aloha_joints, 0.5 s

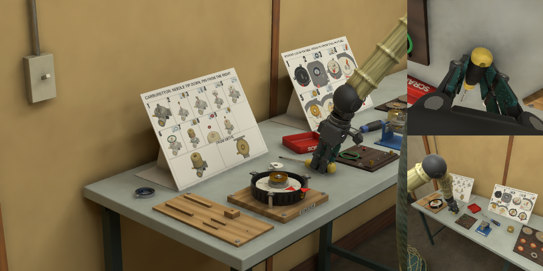R joints 142 49 3 123 -106 -29 66, 632 -424 25, 31 0 -95, 0 100 0, 32. Torso joints 654. Camera -315 1297 809, 60 -73 -34, -77 -63 -1
[2.480, 0.850, 0.052, 2.147, -1.850, -0.501, 1.157, 0.29, 0.654]

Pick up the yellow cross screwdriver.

[2.660, 0.820, 0.078, 2.103, -1.298, -0.712, 0.695, 0.00, 0.654]
